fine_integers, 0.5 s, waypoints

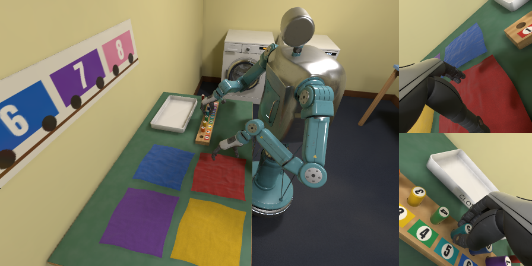R 457 -166 55, -1 -1 -100, 97 -26 -1, 15, tips 15 29 125, 21 59 126, 4 60 126. L 402 243 83, 0 0 -100, -100 0 0, 96, tips 15 12 123, 21 -106 124, 4 -106 125. Base. Camera 576 897 818, -5 -75 -66, -100 6 1
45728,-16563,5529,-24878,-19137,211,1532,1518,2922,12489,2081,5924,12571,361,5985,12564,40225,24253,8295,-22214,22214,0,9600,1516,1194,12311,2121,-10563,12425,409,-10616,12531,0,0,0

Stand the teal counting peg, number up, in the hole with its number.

45724,-16567,5417,-24875,-19140,197,1594,1518,2812,12487,2084,6040,12566,357,6096,12556,40224,24253,8294,-22214,22214,0,9600,1516,1194,12311,2121,-10561,12426,410,-10615,12531,8,0,0
